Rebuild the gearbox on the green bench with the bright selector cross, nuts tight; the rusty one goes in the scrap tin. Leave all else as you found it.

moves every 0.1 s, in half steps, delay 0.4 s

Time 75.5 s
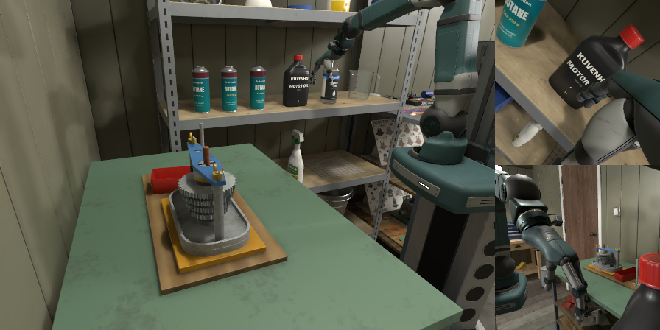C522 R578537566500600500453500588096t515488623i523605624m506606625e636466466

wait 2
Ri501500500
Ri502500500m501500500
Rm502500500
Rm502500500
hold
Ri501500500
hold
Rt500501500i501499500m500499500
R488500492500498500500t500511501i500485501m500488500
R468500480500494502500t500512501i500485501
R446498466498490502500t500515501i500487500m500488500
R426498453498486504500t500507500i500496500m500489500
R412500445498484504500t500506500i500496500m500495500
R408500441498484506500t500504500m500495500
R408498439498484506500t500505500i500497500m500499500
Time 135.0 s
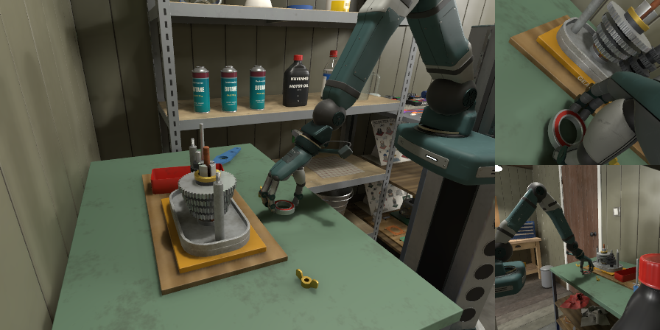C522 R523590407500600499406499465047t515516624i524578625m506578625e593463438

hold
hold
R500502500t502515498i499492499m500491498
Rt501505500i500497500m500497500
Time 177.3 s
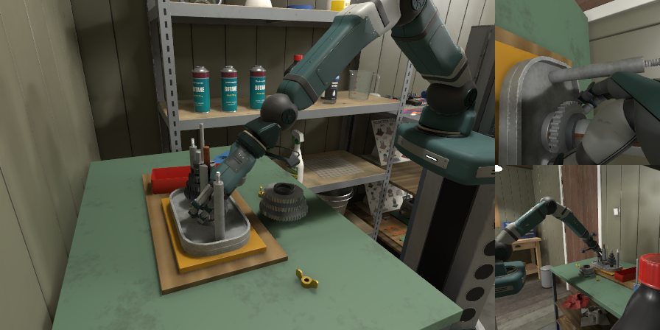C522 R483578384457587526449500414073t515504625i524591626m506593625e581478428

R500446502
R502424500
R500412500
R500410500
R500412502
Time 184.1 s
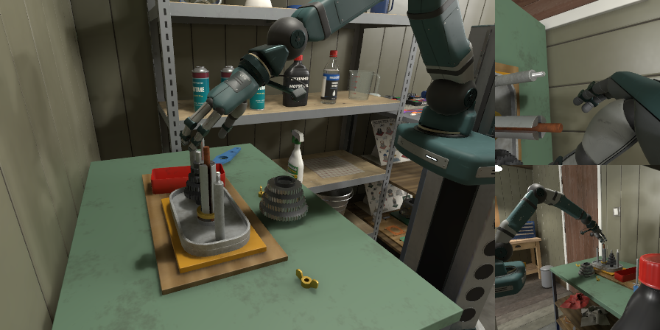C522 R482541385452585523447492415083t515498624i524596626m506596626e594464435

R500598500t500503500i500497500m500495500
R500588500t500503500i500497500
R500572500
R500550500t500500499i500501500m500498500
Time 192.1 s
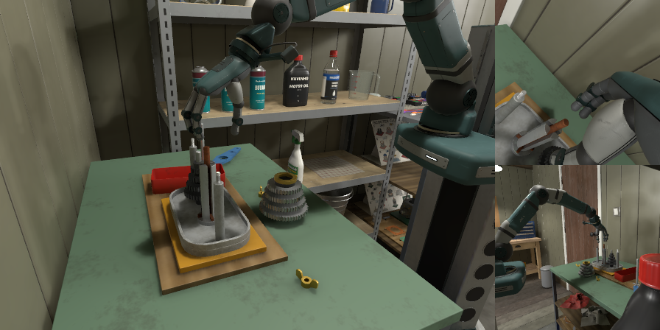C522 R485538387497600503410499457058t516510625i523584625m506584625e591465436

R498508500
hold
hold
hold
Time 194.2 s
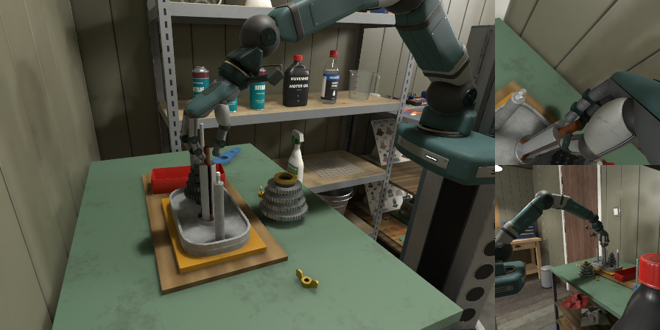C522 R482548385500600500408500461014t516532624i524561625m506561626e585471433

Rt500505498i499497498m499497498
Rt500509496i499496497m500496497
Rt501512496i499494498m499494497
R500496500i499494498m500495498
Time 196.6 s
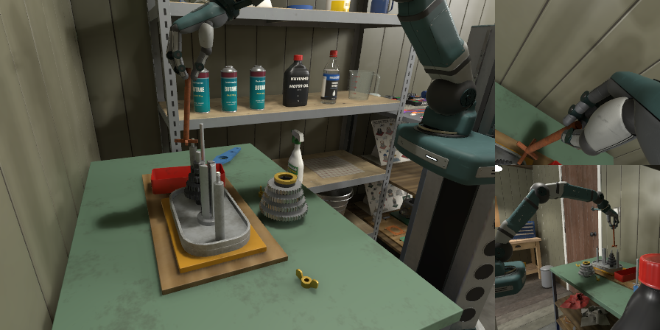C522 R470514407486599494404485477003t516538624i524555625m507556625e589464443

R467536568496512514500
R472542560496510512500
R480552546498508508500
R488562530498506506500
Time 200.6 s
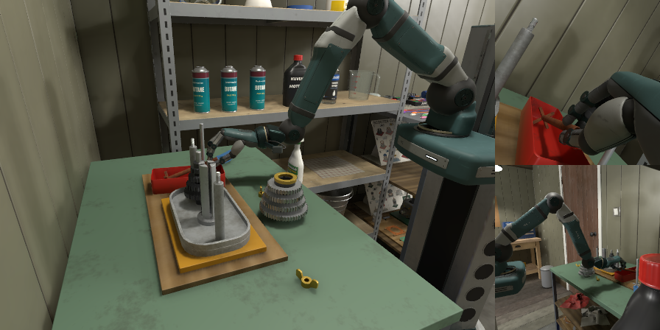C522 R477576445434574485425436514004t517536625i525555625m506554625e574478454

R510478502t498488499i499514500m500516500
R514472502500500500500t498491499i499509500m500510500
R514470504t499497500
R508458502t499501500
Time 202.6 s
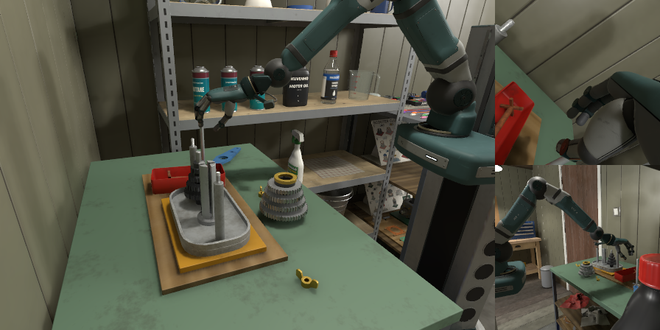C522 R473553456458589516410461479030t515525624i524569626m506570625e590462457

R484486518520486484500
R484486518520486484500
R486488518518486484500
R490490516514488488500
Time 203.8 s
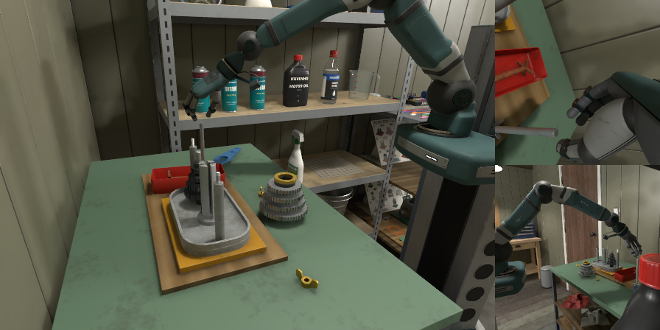C522 R467549466476588541413499450030t515525624i524569626m506570625e584467459

R500512502t500502499i500498499
R500524506t500506499i500496499m500498500
R500530506t500501500i500499500m500500501
R500530504t500504500i500498500m500498500
R500526500t500508498i499496499m500496498
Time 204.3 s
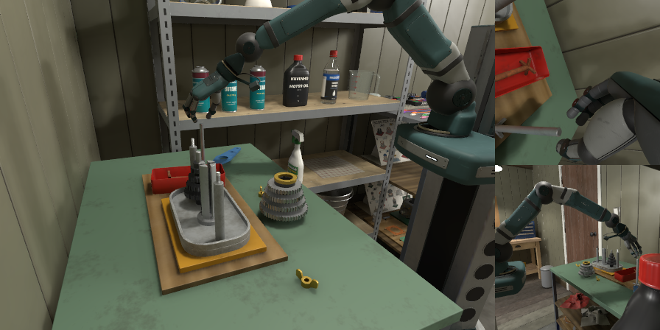C522 R467550466477588541413500450030t515525624i524569626m506570625e584468459

R500520500500500502500t500501500i500499500m500499500
R500512500t500503500i500498500m500497500
Rt500497501i500502501m500501501
Rt500503500i500499500m500498500
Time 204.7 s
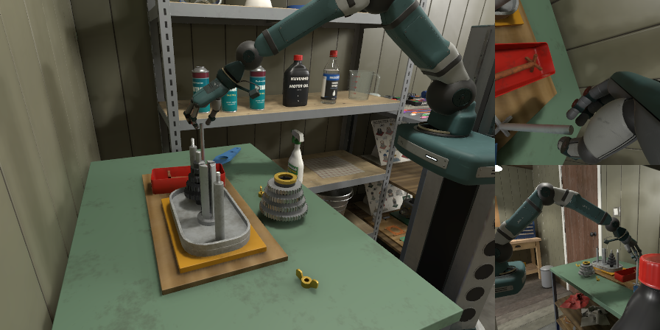C522 R467556467477588541413500450025t515528624i524567625m506569625e582469459

Rt500496501i500501501m500500501
Rt500503500i500496500m500496500
Ri500496500m500495500
Rt500504500i500494500m500495500
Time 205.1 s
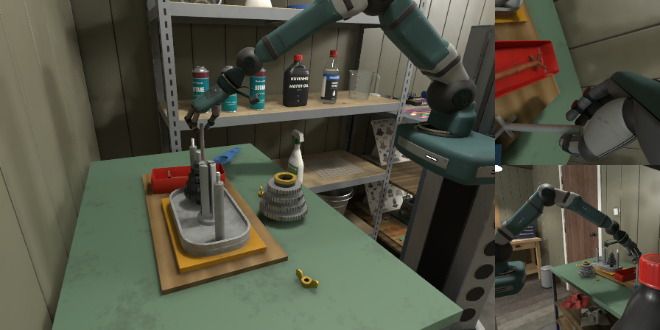C522 R467558467476588541413500450018t515532624i524565625m506566625e581470459

Rt500503500i500495500m500495500
Rt500503500i500495500m500495500
Rt500503500i500494500m500495500
Rt500498500i500495500m500495500
Rt499500500i500499500m500499500
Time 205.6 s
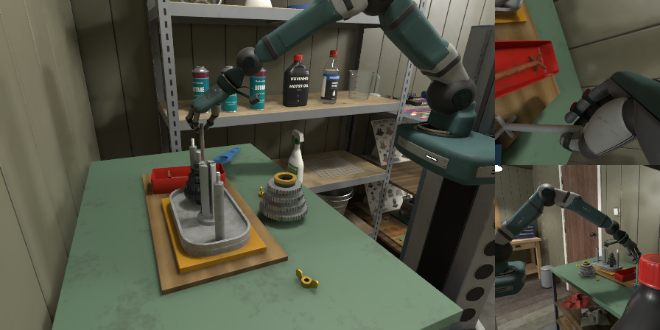C522 R467558467476588541413500450012t515534624i524560626m506561625e581470459

Rt500505499i499499499m500498499
Rt501512497i499498499m500497498
Rt501513496i499496498m499495497
Rt501511496i499495498
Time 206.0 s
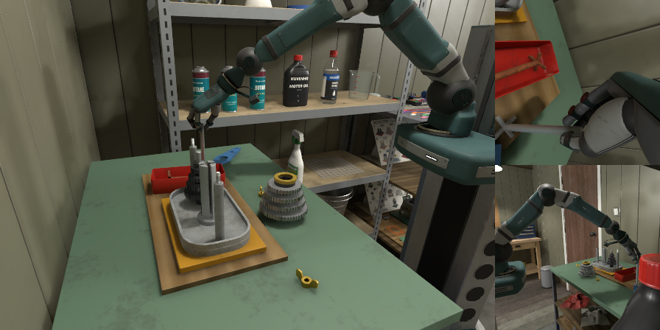C522 R467558467476588541413500450007t515534624i524555626m507556626e581470459

Rt501511497i499493498m499493497
hold
Rt501509497i499494498m500494498
Rt501508497i499496498m500496498
R500500500494506496500
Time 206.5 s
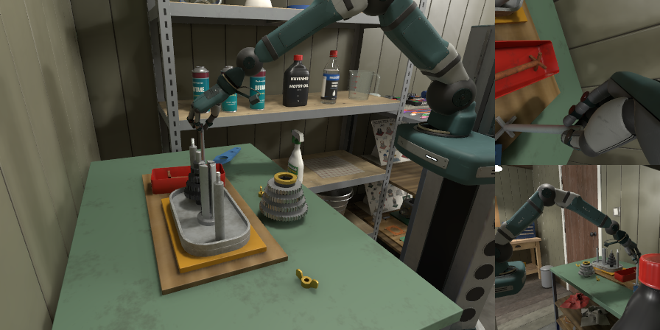C522 R467558467476588541413500450004t515537624i524555625m506557625e581470459

R498500502488512494500i499497499
R498500504486516494500t501508498
R498500504484518492500
R498500502484518494500
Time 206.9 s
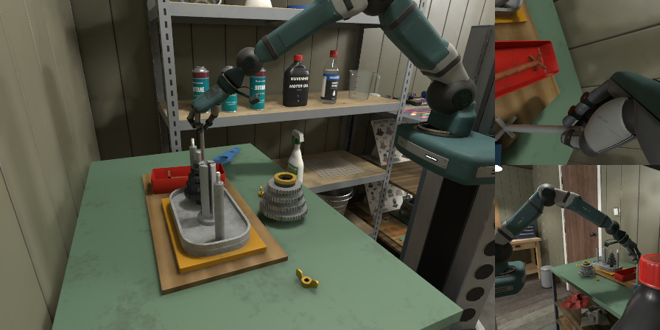C522 R467558467477588541413500451004t515536624i524554625m506556625e581470459

R498500502486516496500
R498500502486518496500t501509497
R498500504484520494500t501510497i499496498m500495498
R498500504484520496500
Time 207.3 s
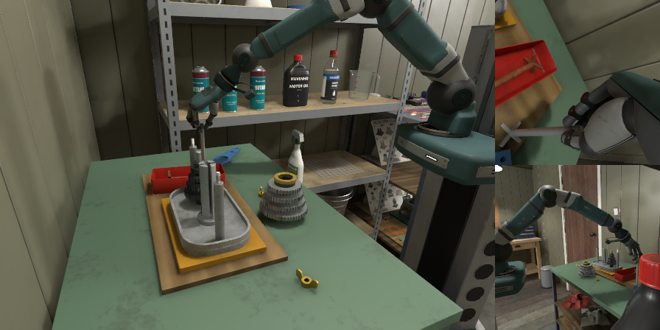C522 R467558467486593533407500462004t515536624i524554625m506556625e580472460

R498500502486518498500
R498500502486518498500
R498500504486518498500i499495499
R500500504486520498500
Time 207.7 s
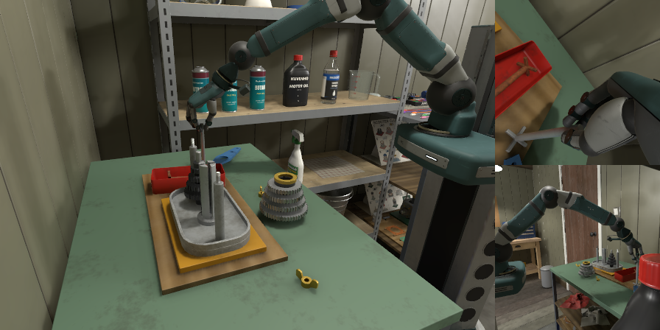C522 R467558467494597523403500475003t515537624i524554625m506556625e579473461

R500500504484522498500t501510497
R500502502486520500500
R500502502488518500500t501511496m500494498
R500502502486520502500i499495498
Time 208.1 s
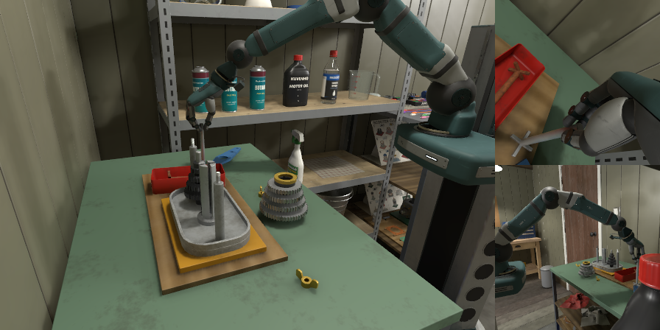C522 R466558467498599514401500489003t515537624i524554625m506556625e578474461

R498502504484524502500
R500500504484522502500
R500502502488516500500
R500502500494508500500
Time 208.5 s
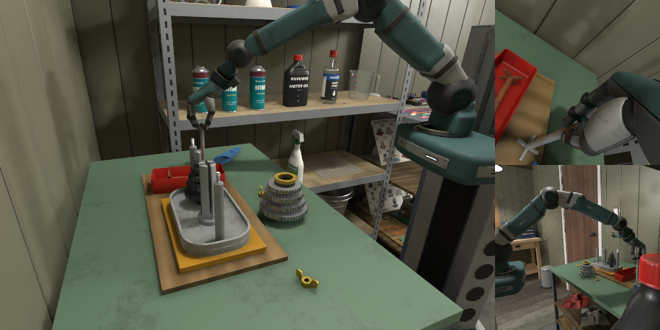C522 R466558468500600503400500504002t516537624i524554626m506556625e578474462

R500500500
hold
hold
Rt500508498i499497499m500496498
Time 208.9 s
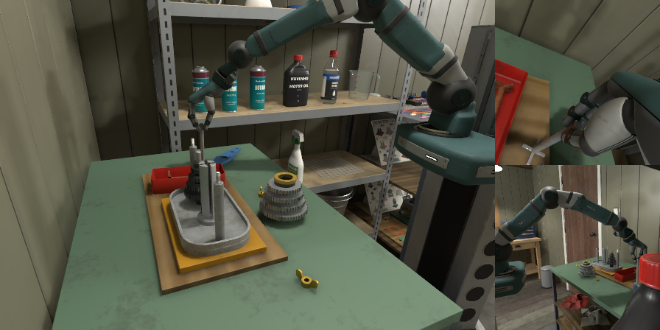C522 R466558468499600493402500518002t516537624i524554625m506556625e578474463

R500498498502496500500t500503499i500499499m500498499
R498498498506492500500t500499500i500501500m500501500
R498500498508488498500t500497500i500503500m500503500
R498502496508488498500t500495500i500505500m500505500
R498502496508488498500t500491500i500512500m500509500
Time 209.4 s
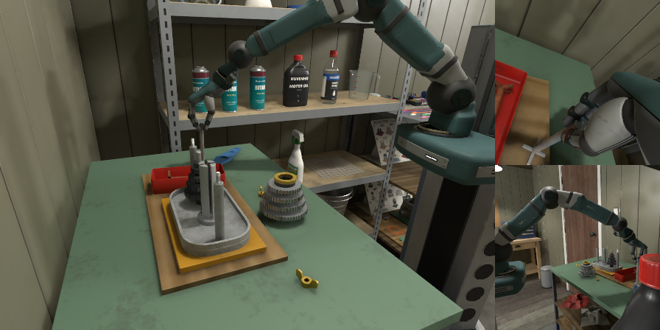C522 R466558468498600493402500518003t516537624i524554625m506556625e578474463

Rt500493500i500509500m500507500
R498500500t500497500i499505500m500504500
hold
Rm500499500
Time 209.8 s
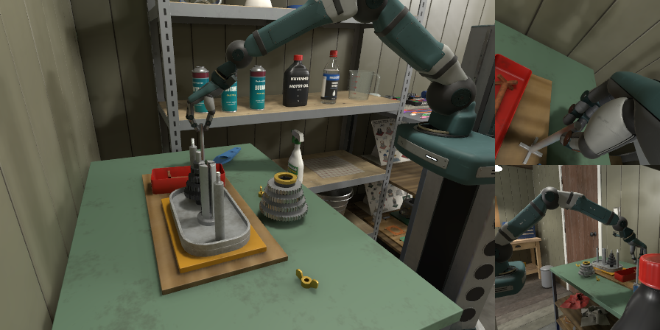C522 R466558468500600499401500510011t516533624i524558625m507560625e578474462

R500498500500498500500
R500498500504494500500
R500498498508490500500
R500500498510486500500
R500500498510486500500
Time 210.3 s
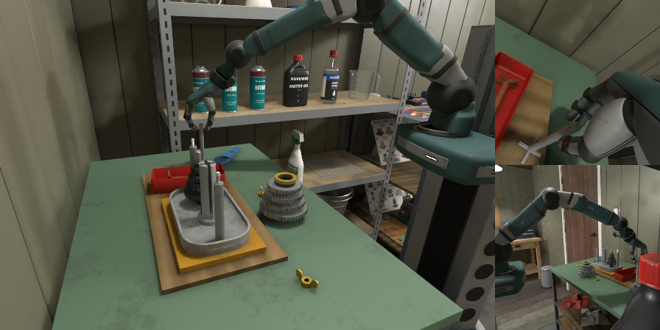C522 R466559468500600500400500508021t516529624i524565625m507565625e577475462

R500500498510488500500
R500500498508488500500
hold
R500500498502498500500
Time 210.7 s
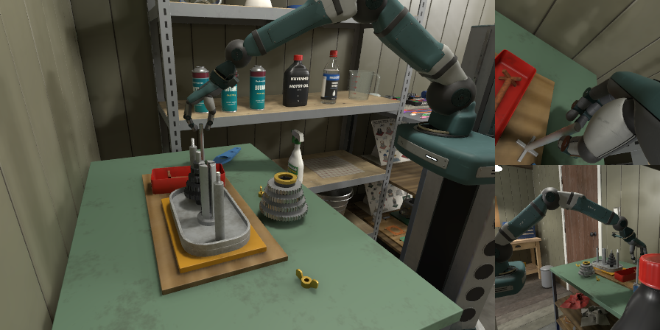C522 R466558468500600505400500501021t516529624i523565625m507565625e577475462

hold
hold
Rt499504500i500495500m500495500
hold
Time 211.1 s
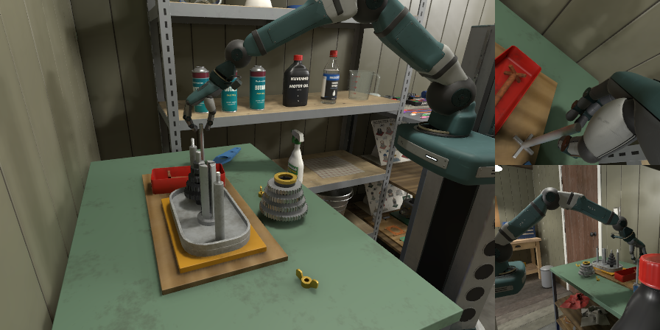C522 R466558467499599511400500493021t516529624i523565625m507565625e577475462

Ri500495500m500494500
Rt500504500i500495500m500494500
Ri500495500m500494500
Rt500504500i500495500m500494500
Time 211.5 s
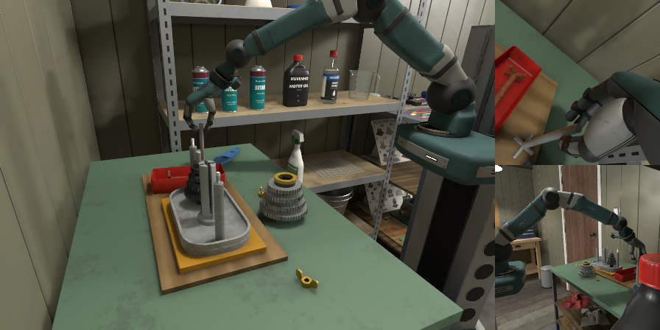C522 R466558467499599511400500493017t515530624i524563625m507562626e577475462

Rt500499500i500494500m500494500
Ri500494500m500499499
Rt500505499i500498499m500498498
Rt501511497i499498498m499497498
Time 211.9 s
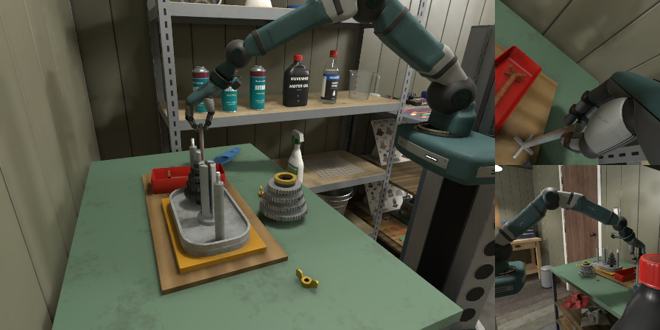C522 R466558467499599511400500493007t515534624i524557626m507556626e577475462

Rt501513496m499496498
Rt501509497
Rt501508498i499495498
hold
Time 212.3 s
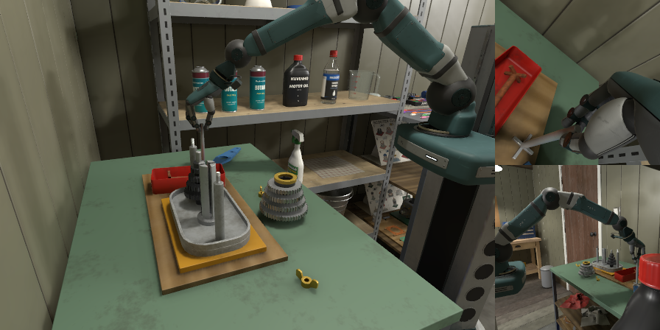C522 R466558467499599511400500493005t515533624i524553626m507554625e577475462

hold
R502500500498504500500
R502502502496506500500
R500502502494508500500
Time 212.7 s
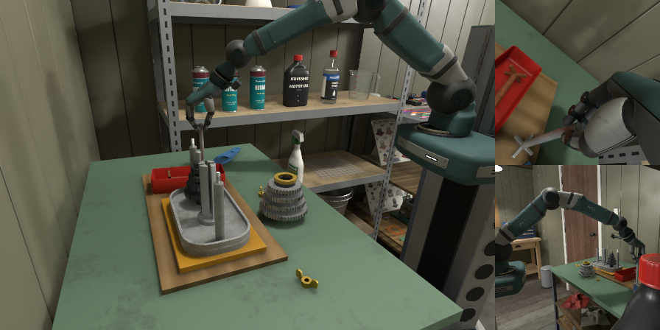C522 R466558467499599511400500493003t515536624i524555625m506553625e577475462

R500500502494508500500
R500500500494508500500
R500500500496506500500
R500500500498504500500
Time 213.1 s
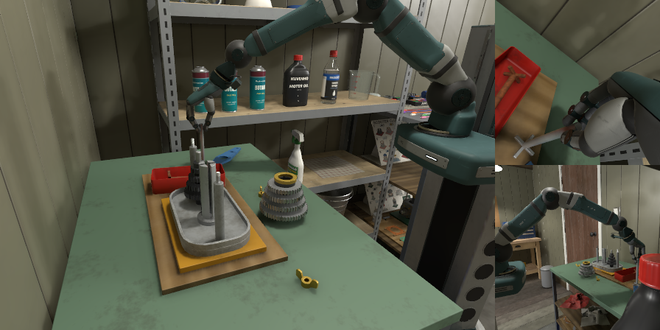C522 R466558467499600509400500496003t515536624i524555625m506553625e577474462

hold
hold
R500500500500502500500t500504499i499497499m500498500
R500498500498502500500t499500500i500499500m500499500
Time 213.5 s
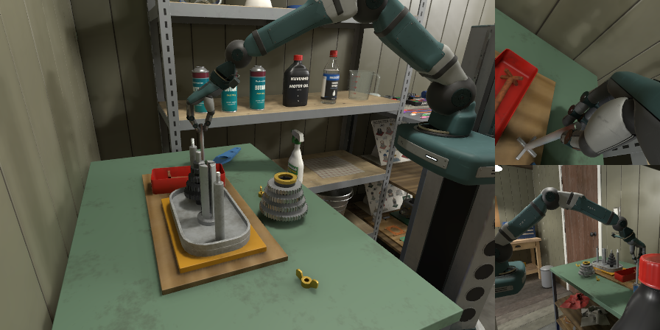C522 R466558467500600505400500501003t516536624i524555625m506553625e577474462

R500498500496504500500t500498500i500502500m500502500
R500500502496506500500t500496500i500504500m500505500
R500502502496508500500t500492500i500510500m500512500
R500502500494506500500i500510500m500511500
R500500500498504500500t500497500i500506500m500507500
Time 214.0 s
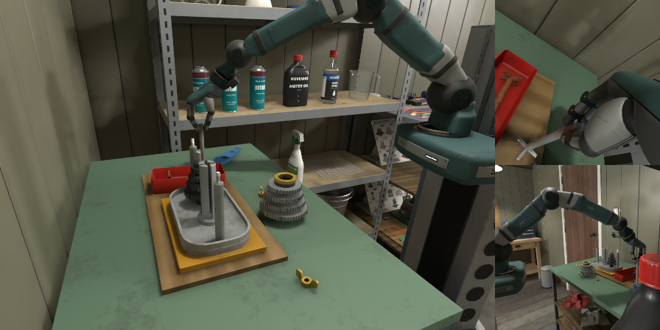C522 R466558467500600504400500502004t515536624i524555626m506553626e577474462

hold
Ri499499500
hold
Rt500505500i500494500m501495500
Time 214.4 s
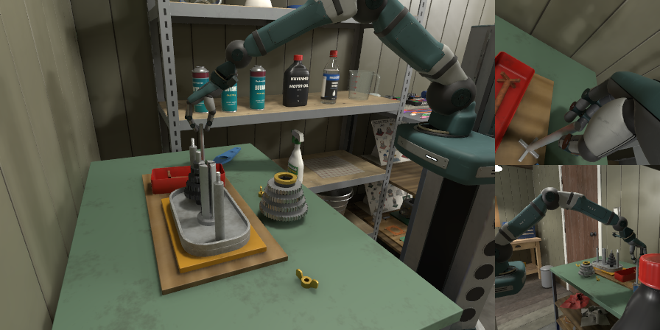C522 R466559467500600501400500507019t515529624i524564626m506563625e577474462

hold
Ri500494500m500495500
Rt500504500i500494500m500495500
Rt500504500i500494500m500495500
Rt500504500i500494500m500495500
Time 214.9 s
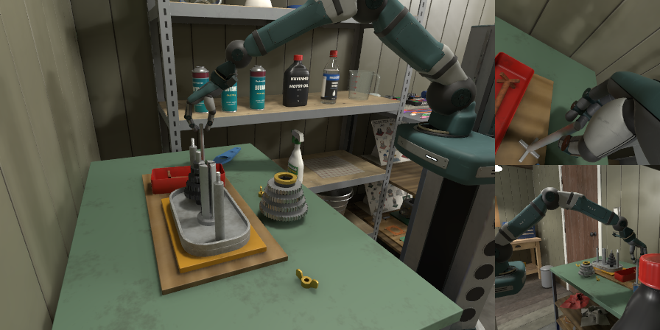C522 R466558467500600500400500508017t515531624i524562626m506563625e577474462

Rt500499500m500494500
Ri499499499m500494500
Rt500506498i499496498m500499499
Rt501512497i499495498m500499498
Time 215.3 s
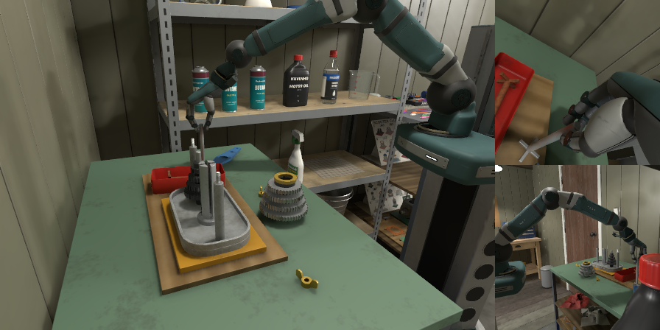C522 R466558467500600500400500508007t515535625i524556626m507557626e577474462

R500498498
R500484500
R500466500t501508498i498494498
R500442500m499497498
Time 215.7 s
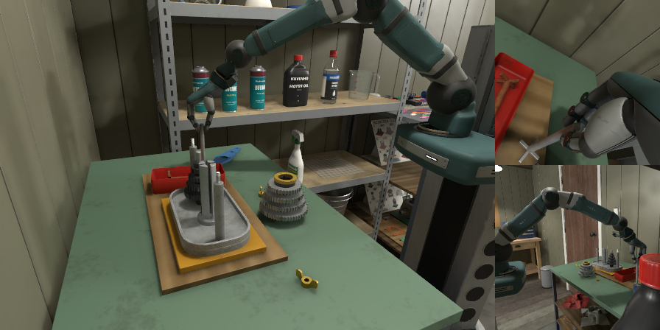C522 R466558467500600500400500508004t515534624i524554626m507553626e577474462

R500426498
R502418496500500500500t502510497i498493497m499496498
R502416492t502511496i498492497
R504414476500496500500
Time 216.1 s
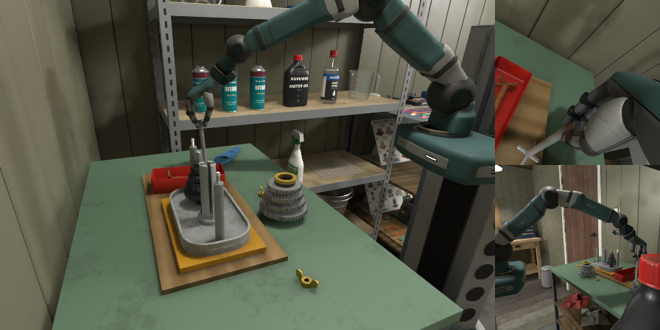C522 R466554467500600500400500508003t515537624i525555626m507554625e578473462

R508418458500492502500t502511496m500498499
R511424438500490502500i497491497
R515434422500488500500
R517448412500486500500
